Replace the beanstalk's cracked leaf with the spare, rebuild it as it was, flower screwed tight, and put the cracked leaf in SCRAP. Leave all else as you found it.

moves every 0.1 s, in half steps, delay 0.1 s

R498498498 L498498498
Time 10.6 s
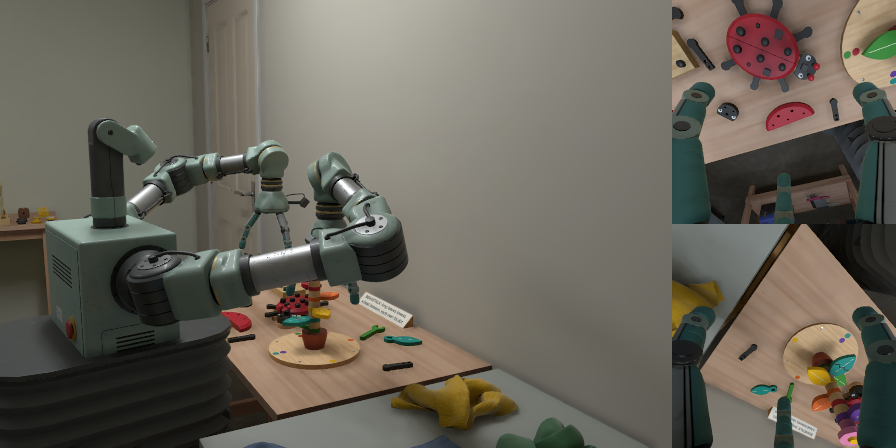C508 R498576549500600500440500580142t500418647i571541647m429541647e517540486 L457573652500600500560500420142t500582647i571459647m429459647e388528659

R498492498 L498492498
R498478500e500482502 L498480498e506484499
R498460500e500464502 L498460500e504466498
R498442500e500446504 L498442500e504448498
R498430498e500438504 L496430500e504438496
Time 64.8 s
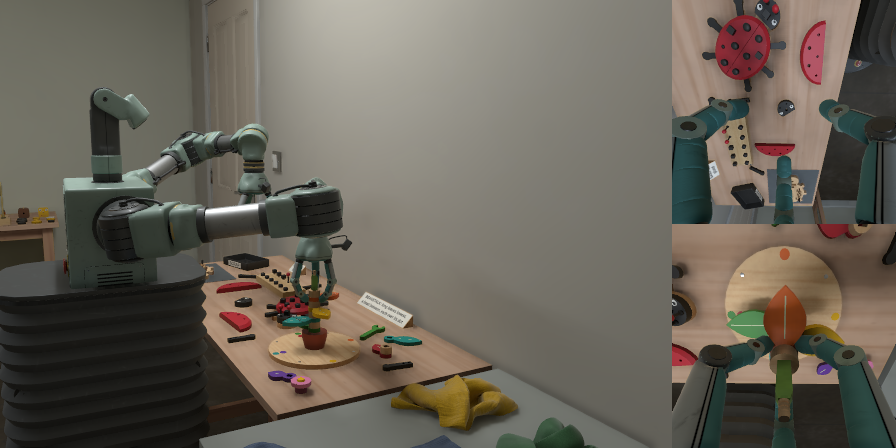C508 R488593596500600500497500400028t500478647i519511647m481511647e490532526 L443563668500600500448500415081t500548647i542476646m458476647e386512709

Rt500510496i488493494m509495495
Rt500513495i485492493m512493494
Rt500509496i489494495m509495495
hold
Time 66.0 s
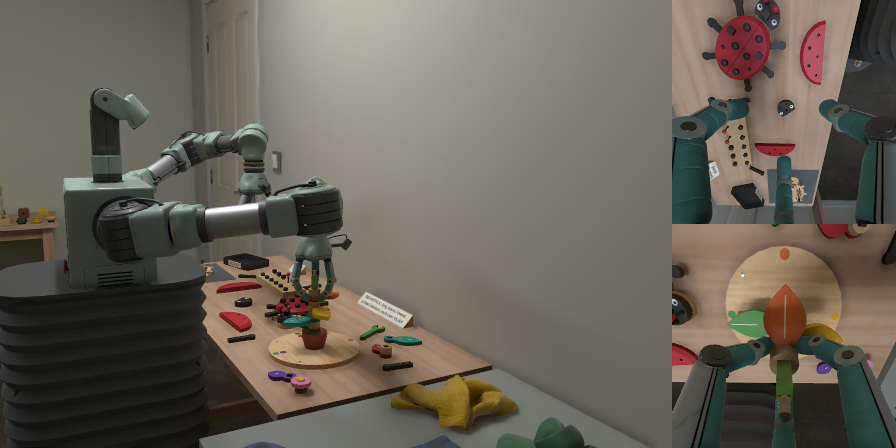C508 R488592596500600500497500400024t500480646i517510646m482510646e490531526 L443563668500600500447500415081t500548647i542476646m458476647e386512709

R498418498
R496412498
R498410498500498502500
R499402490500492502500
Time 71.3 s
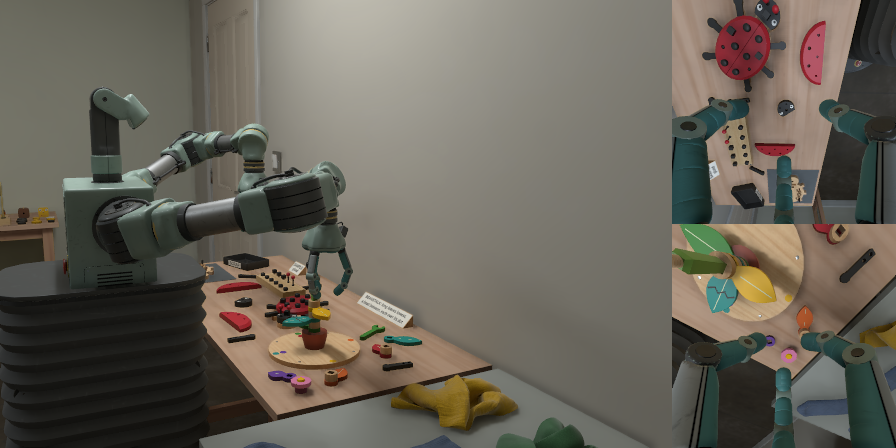C508 R494580571500600500553500415041t500471646i525514647m475514646e483523501 L443562668500600500447500415081t500548647i542476646m458476647e386512709

R469432613500508500500
R470470607500508500500
R476518586500506500500
R484566557500506500500
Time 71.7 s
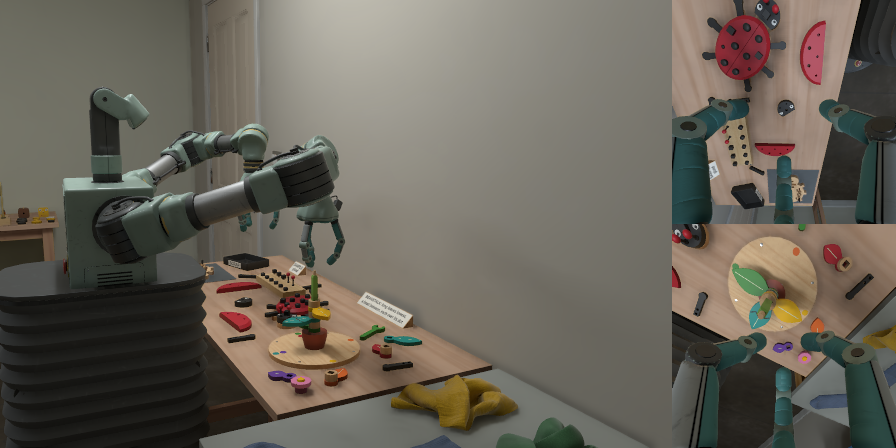C508 R490568588500600500550500413041t500471646i525514647m475514646e486515518 L443563668500600500447500415081t500548647i542476646m458476647e386512709

R490598531
R495614511
R496614502
R496612498
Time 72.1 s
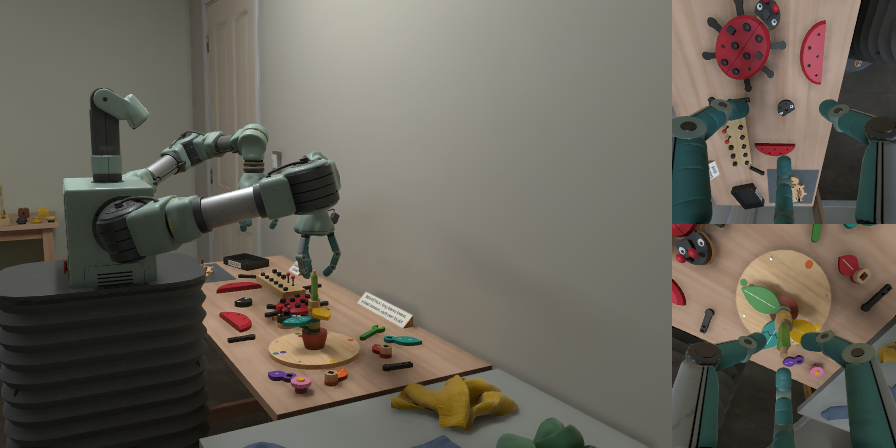C508 R488580596500600499547499412041t500471646i525514647m475514646e489522526 L443563668500600500447500415081t500548647i542476646m458476647e386512709

R496596498
R498574498
R498548498
hold
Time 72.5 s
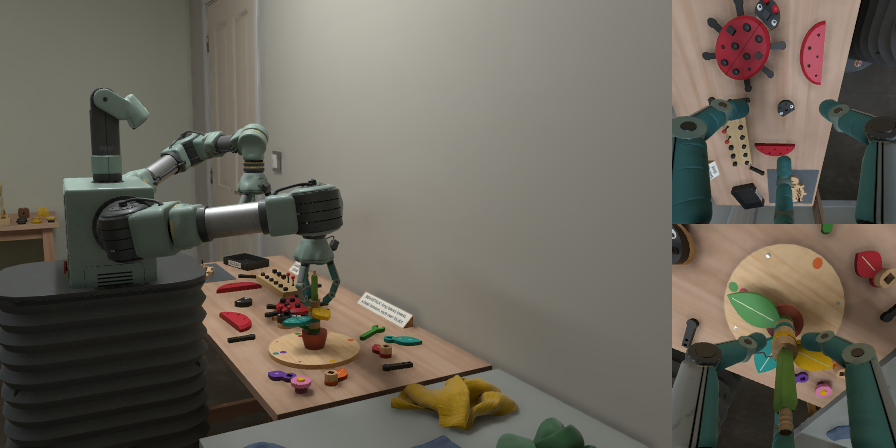C508 R488596596500600499547500412041t500471646i525514647m475514646e490532526 L443562668500600500447500415081t500548647i542476646m458476647e386512709

hold
hold
Rt500508500i493496500m507497500
Rt500502499i497498499m503499499
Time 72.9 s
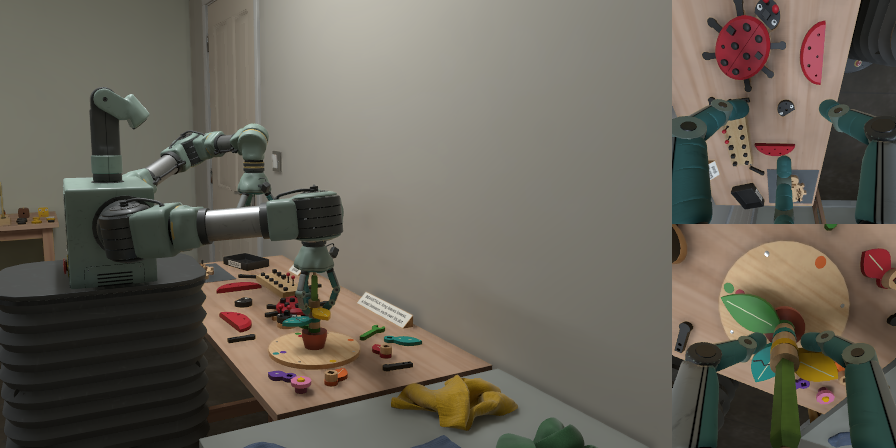C508 R488600596500600500547500412041t500471646i525514647m475514646e491534526 L443562668500600500447500415081t500548647i542476646m458476647e386512709

Rt500509497i488493495m512494496
Rt500504500i496498500m504498500
Rt500502501i502501501m502499501
Rt500499501i499499500m500500501
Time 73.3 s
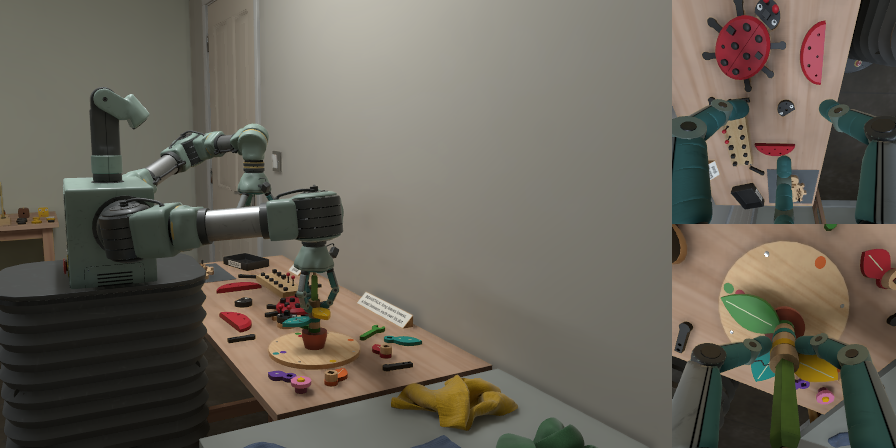C508 R488600596500600500547500412027t500478645i519511645m482510645e491534526 L443563668500600500447500415081t500548647i542476646m458476647e386512709

Rt500508496i487492493m512493494
Rt500516492i477487487m521488487
hold
Rt500511495i483491491m514492492
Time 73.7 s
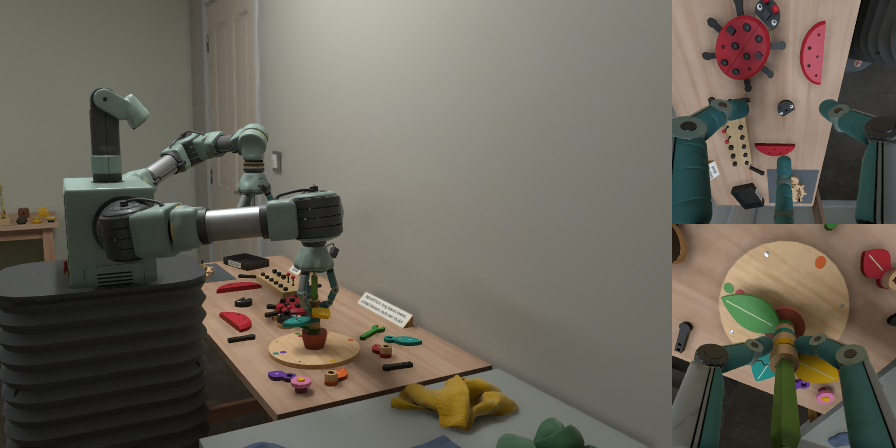C508 R488600596500600500547500412024t500479645i518510645m484509645e491534526 L443563668500600500447500415081t500548647i542476646m458476647e386512709

hold
hold
R498476500
R498454500
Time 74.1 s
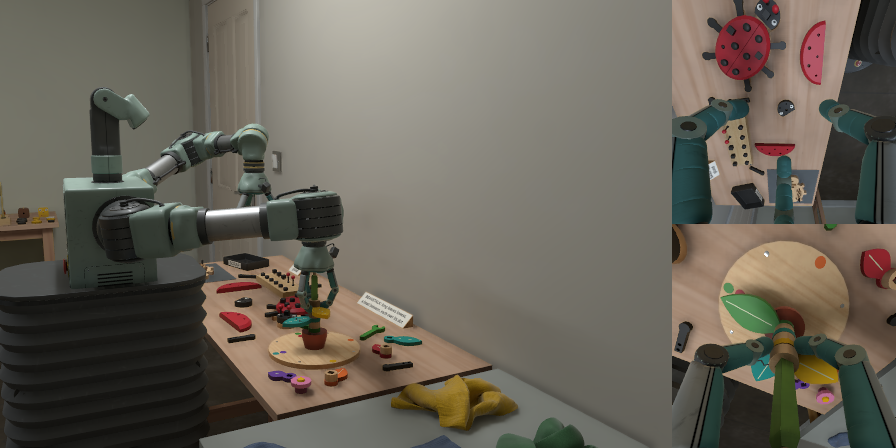C508 R488599596500600500547500412024t500479645i518510645m484509644e491534526 L443563668500600500447500415081t500548647i542476646m458476647e386512709

R498430500
R498420500
R498414500
R498412500 L500498496t500496500i496502500m504502500
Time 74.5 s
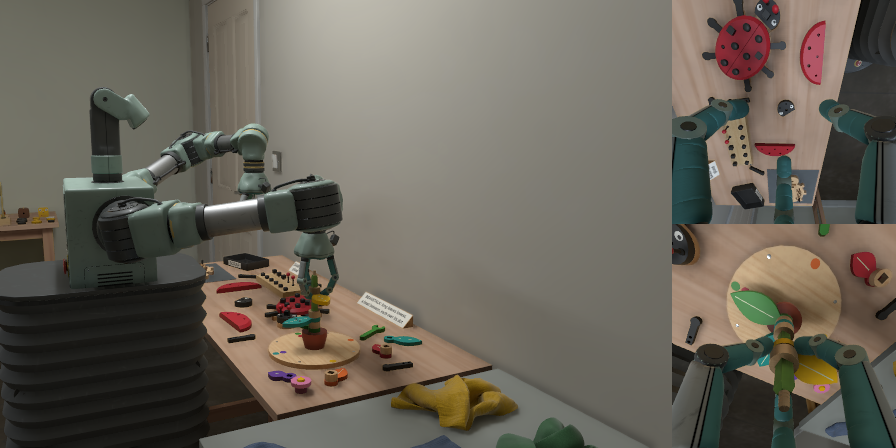C508 R488590596500600500547500412024t500479645i518510645m483509645e490529526 L443562668500600500447500415081t500548647i542476646m458476647e386512709

R498410500 L509496477500500498500t500495500i496503500
R498408498i484490491m515494492 L519492454t500495500i496503500m504502500
R503402492500504500500t500512494i483489490m516493491 L533488419502500496500t500495500i496503500m504502500
R512402483500510500500t500514493i480488488m519491490 L544484394502500496500t500495500i496502500m504503500
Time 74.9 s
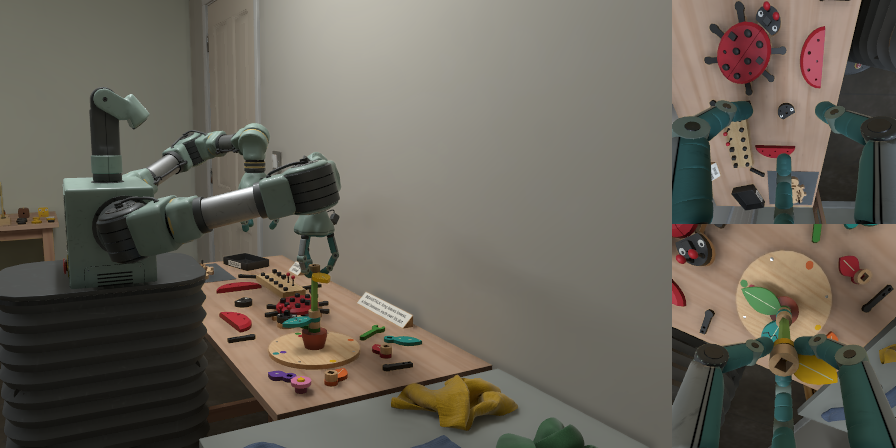C508 R488577596500600500548500412024t500479645i518510645m484509644e488520525 L444562665501600500448501415072t500544647i538478647m461478647e388511708

R532426463500514500500t500511495i484490491m514493493 L554484375502502496500i496502500m504503500
R550464445500518500500 L557486366502502496500t500497499i496502499m504502499
R566514429500518500500 L560488364502502496500t500493498i491505498m509505498
R575554422500518500500 L558492362503500494500t500499500i499500500m501500500
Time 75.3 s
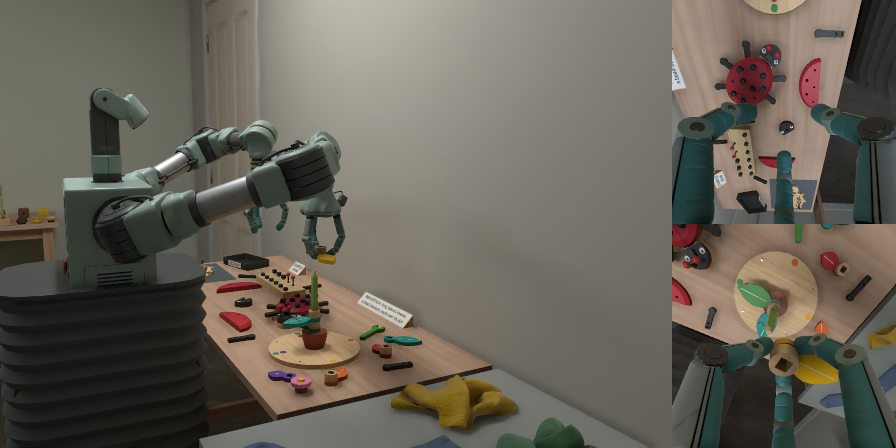C508 R494567589500600500540500408024t500479645i518510645m484509644e485514520 L454560644503600502447503415060t500538646i532481646m467481646e407507695

R575584422500518500500 L558494364t500501501
R571602425500516500500 L557498366501500494500i504498501e593500394
R566612431500516498500 L557502368e587506389
R562618437500516498500 L557508368501502494500e581510384
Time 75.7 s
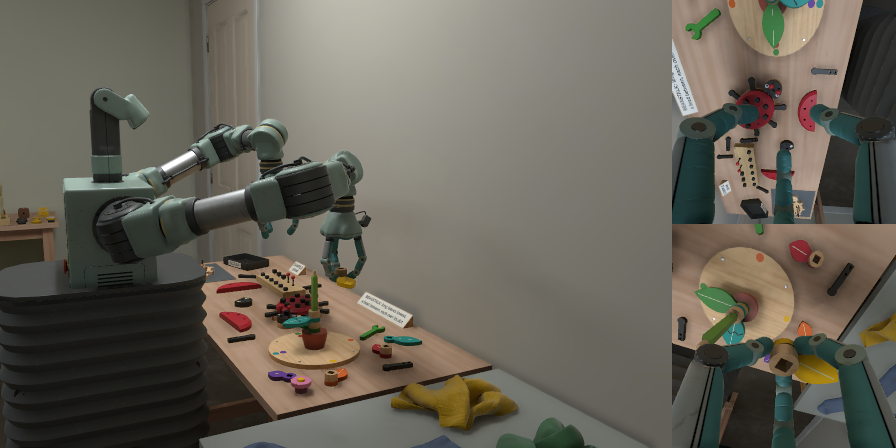C508 R506581578499600500531500405024t500479645i518510645m484509645e486523510 L464560623505600503447505415061t500539647i533481646m466481646e421506679

R555622442500518498500 L555514367e574512380
R550626445500518500500 L555524369503502494500e568518377
R544630451500518500500 L552540375
R539634458500518498500 L549558385501500494500
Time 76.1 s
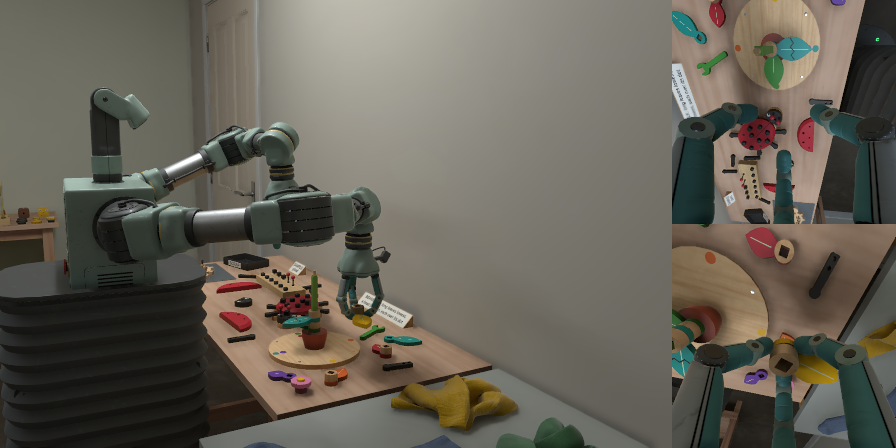C508 R515601569499600500522500402024t500479645i518510645m484509645e487535505 L473563602507600505446508416062t500539647i534481646m466480646e432508660

R530632467498518498500 L536580410501500494500
R521622478498516498500 L525598436501500494500
R510596487t500512495i482490490m516493492 L512610465
R502566496500506500500t500508496i487493493m511495495 L504612484501500494500
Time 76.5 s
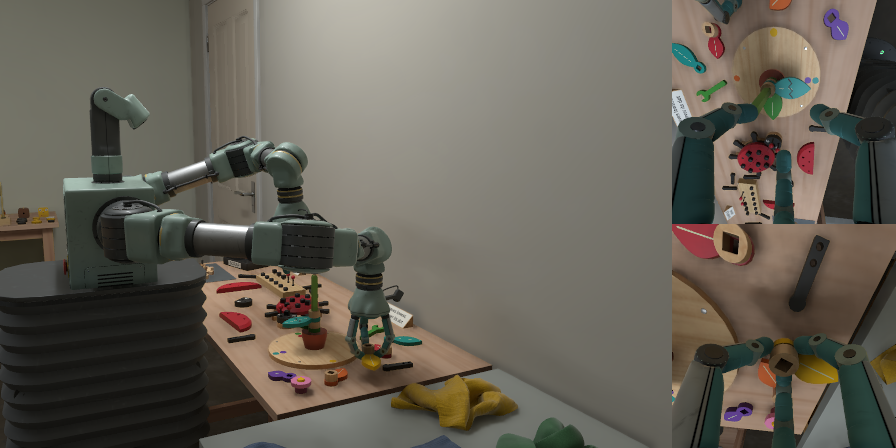C508 R519619565500600500514500401024t500479645i518510645m484509645e487543504 L478575591509599505447509416062t500539647i534481646m466480646e438514650

R498536500t500503499i495497498m504498499 L498612496
Rt500499500i501500500m499500500 L496610500
Rt500498500i502501500m498501500 L496608500e516582500
R498498500t500497500i503501500m497502500 L496602500e512578501
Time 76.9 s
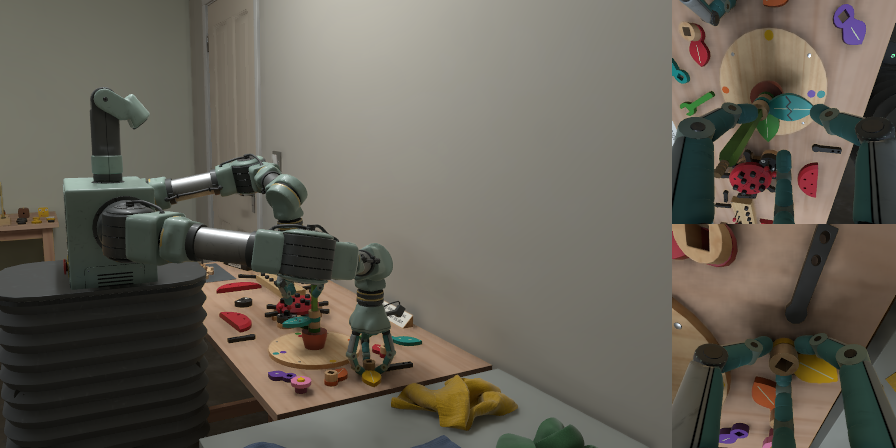C508 R520626564500600500512500401027t500477645i519510645m482510645e487548504 L479595589511599506447511416062t500539647i534481646m466480646e442528649

Rt500496500i504502500m497502500 L496584502e510568497
L496560502
Rt500497500i504502501 L496534502
Rt500497500
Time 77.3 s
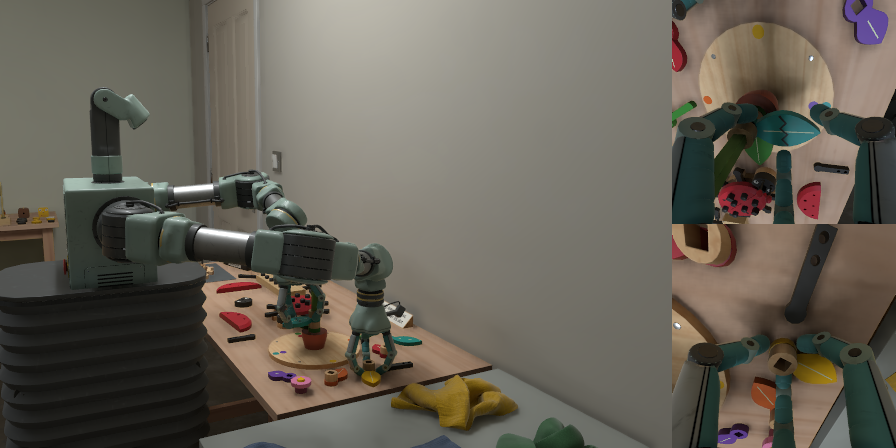C508 R520626564500600500512500401033t500474645i522512645m479511645e487548504 L479606590511599506447511416062t500539647i534481646m466480646e443535649

Rt500498500i503502501
Rt500501500
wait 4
L498496504
hold
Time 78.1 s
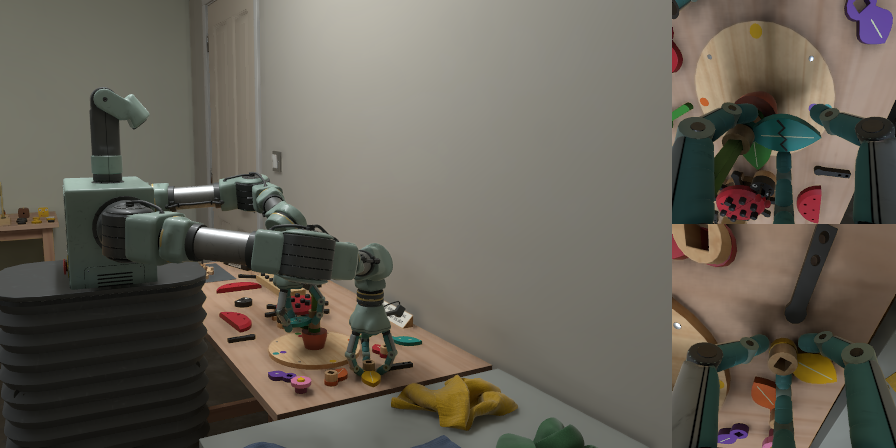C508 R520626564500600500512500401034t500474645i523512645m479512645e487548504 L479607589511599506447511416062t500539647i534481646m466480646e443537649

hold
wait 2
Lt500491500i493504500m507504500
Lt500488500i490506500m510506500
Li490506500m510506500
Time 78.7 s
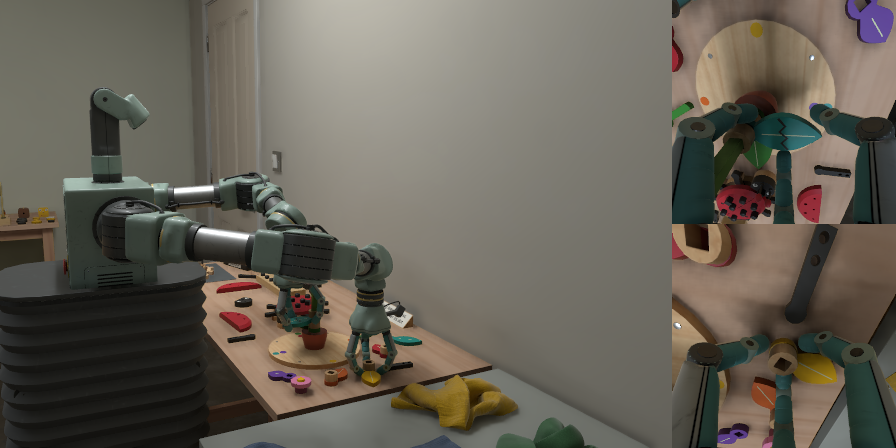C508 R520626564500600500512500401034t500474645i523512645m479512645e487548504 L479607590511599506447511416055t500535647i531482646m469482646e443537650

Lt500497499i496502499m504502499
L498498502t500495497i494503497m508505497
Lt500492496i490505496m512507495
Lm511507496
